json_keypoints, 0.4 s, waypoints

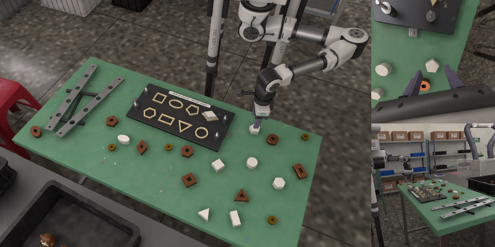R 535 64 74, 0 -1 -100, -99 -13 0, 55. Base. Camera 1272 -88 1023, -57 -10 -81, -18 98 0
{"arm": {"points": [535.4, 64.8, 193.8, 572.2, 68.6, 73.7, 498.2, 58.9, 73.9]}, "base": [0.0, 0.0, 0.000]}

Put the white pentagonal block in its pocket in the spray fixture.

{"arm": {"points": [536.8, 71.7, 167.4, 573.6, 76.2, 47.3, 499.5, 67.3, 47.5]}, "base": [-0.1, 0.1, 0.000]}
